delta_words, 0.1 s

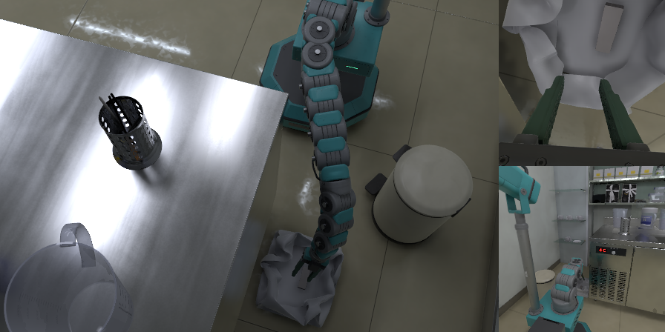R 157 1716 343, -31 90 -31, 93 22 -29, 46. Camera 1848, -1 91 40, 100 1 0

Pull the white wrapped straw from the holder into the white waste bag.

R left 1 up 24 near 2 tipaway 0
